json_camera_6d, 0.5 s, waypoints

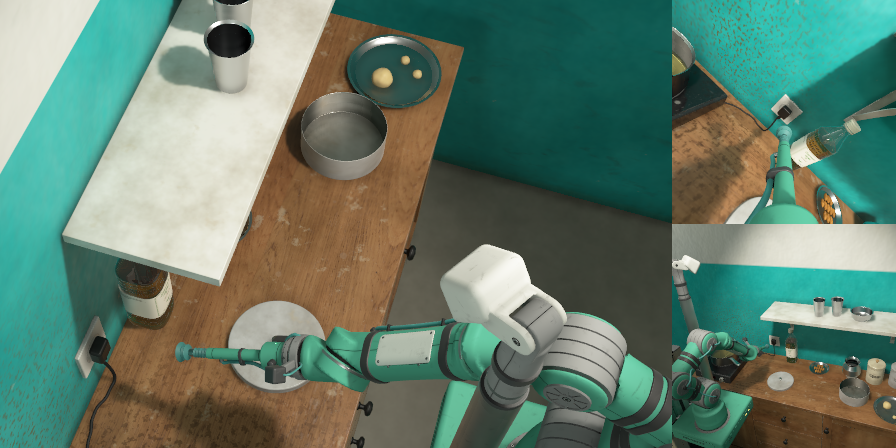R -254 210 1627, -89 2 45, -17 -94 -28, 40. Camera 1704, 5 -51 -86
{"arm": {"position": [-0.254, 0.210, 1.627], "rotation": [-0.417, 0.329, -0.847, -0.167, -0.944, -0.285], "gripper": 0.040}}

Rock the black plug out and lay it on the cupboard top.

{"arm": {"position": [-0.345, 0.227, 1.674], "rotation": [-0.223, 0.487, -0.845, 0.040, -0.861, -0.507], "gripper": 0.040}}
